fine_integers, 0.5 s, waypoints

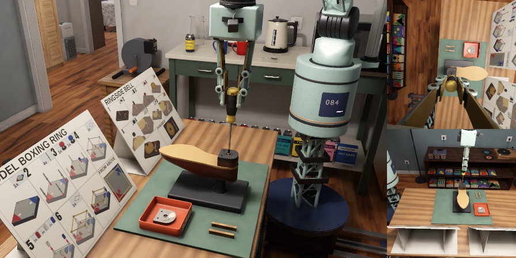R 697 -572 1164, 0 0 -100, -40 -91 0, 32. Base. Camera 1602 -733 1505, -90 5 -43, 6 100 1
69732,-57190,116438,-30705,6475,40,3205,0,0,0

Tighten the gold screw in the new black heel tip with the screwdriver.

69532,-57179,116638,-31379,-1268,-14,0,-6,-26,-1
